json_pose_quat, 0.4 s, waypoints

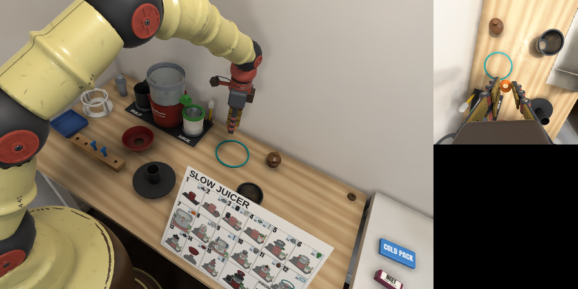R 659 -234 205, 0 0 -100, -99 -17 0, 28. Base. Camera 8 -369 904, 61 17 -78, 37 -92 9
{"arm": {"position": [0.659, -0.234, 0.205], "rotation": [0.000, 0.764, -0.646, -0.002], "gripper": 0.028}, "base": [0.000, 0.000, 0.000]}

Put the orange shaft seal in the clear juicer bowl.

{"arm": {"position": [0.702, -0.099, 0.255], "rotation": [-0.003, 0.764, -0.645, -0.004], "gripper": 0.026}}
